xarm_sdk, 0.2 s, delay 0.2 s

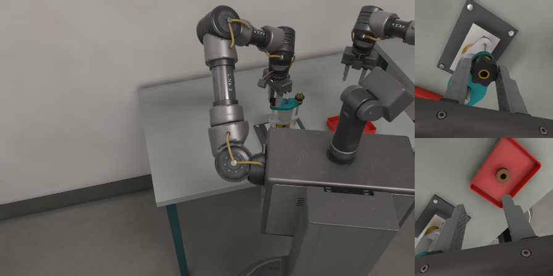R 600 -143 232, 0 0 -100, -30 -95 0, 46. L 494 142 196, 0 0 -100, 79 61 0, 31. Base. Camera -578 223 1172, 66 11 -74, 12 -99 -4
right.set_servo_cartesian([600.4, -143.2, 231.7, 179.9, 0.0, -17.7])
right.set_gripper_position(352)
left.set_servo_cartesian([494.3, 142.4, 196.3, 180.0, -0.1, 127.5])
left.set_gripper_position(243)
base.move(0.0, 0.0, 0.0)

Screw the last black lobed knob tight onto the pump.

right.set_servo_cartesian([600.0, -143.0, 231.9, 179.9, -0.1, -17.7])
left.set_servo_cartesian([494.2, 142.8, 196.1, 180.0, -0.1, 72.8])
left.set_gripper_position(174)
